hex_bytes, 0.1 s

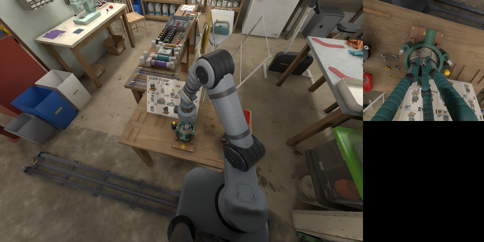R 30 744 430, 1 100 0, -75 0 -66, 19. Base. Head 15 57. Camera 915, 0 84 54, 100 0 0

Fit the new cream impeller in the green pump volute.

800800800800800800EA9800800800800800
